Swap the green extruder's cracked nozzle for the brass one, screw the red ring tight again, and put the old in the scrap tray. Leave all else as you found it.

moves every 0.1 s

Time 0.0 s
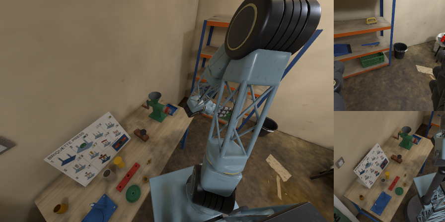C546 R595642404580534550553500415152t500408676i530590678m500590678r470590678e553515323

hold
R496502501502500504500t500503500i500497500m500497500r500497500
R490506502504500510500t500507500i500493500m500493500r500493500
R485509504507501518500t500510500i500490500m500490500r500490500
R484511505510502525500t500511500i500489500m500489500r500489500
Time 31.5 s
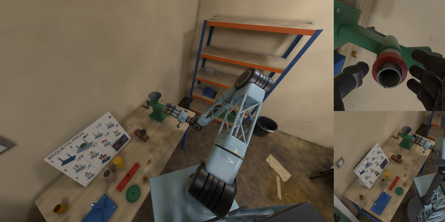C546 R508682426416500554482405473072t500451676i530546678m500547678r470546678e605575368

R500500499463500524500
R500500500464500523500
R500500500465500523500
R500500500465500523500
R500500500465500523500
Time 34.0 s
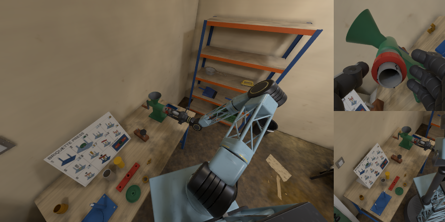C546 R508682426416500554529584546071t500452676i530545678m500546678r470545678e623586360

R500500500481500512500t500508500i500492500m500492500r500492500
R500500500479500513500t500511500i500489500m500489500r500489500
R500500500484500510500t500512500i500488500m500488500r500488500
R500499499496500502500t500512500i500488500m500488500r500488500
R500500500509500494500t500499500i500488500m500501500r500489501
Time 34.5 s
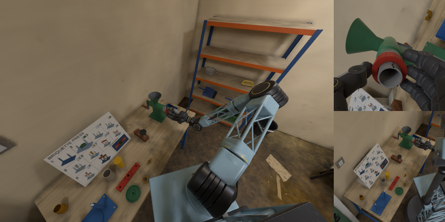C546 R508682426416500554517595526055t500460677i530530678m500539679r470530678e624587359

R500500500520500488500i500488500r500489500e499499501
R500501500526500484500t500505499i500499500m500496499r500500499
R500500500531500480500t500516496i500498498m500491498r500498498
R500500499534500478500t500525494i500495497m500486498r500496498
R500500499535500478500t500527492i500491496m500485497r500492497
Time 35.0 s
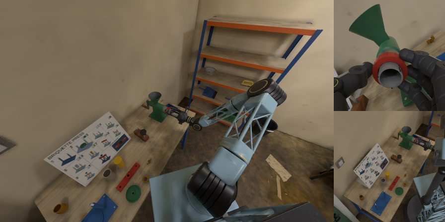C546 R508681426416500554543560568054t500462676i530525677m500539679r470526677e622585361

R501501500535500478500m500484496r500491497
R501501500535500477500m500483496
R502501500535500477500r500492498
R502501500536500477500
R502501500536500477500e494496503
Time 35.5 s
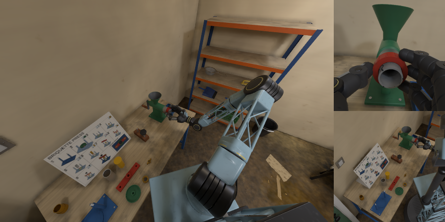C546 R508681425416500554554487584054t500462676i530524677m500539678r470525677e617581363

R502501500537500476500
R502500500537500476500
R502500500537500476500
R502500500537500477500
R502500500537500477500
